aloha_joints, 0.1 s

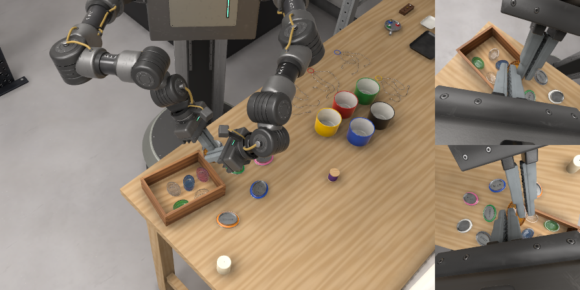R joints 94 18 -76 90 -70 -2 -81, 606 2 184, 26 52 -82, 89 -45 0, 4. L joints 103 1 -117 41 -52 71 -142, 637 -3 184, -30 -64 -70, -91 42 0, 4. Torso joints 641. Camera 1392 -65 1258, -59 6 -80, 6 100 3
[1.805, 0.019, -2.047, 0.710, -0.911, 1.242, -2.474, 0.03, 1.632, 0.319, -1.331, 1.572, -1.221, -0.038, -1.421, 0.03, 0.641]

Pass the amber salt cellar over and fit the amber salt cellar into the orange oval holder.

[1.806, 0.017, -2.054, 0.705, -0.907, 1.252, -2.473, 0.00, 1.635, 0.316, -1.333, 1.563, -1.227, -0.025, -1.428, 0.17, 0.641]
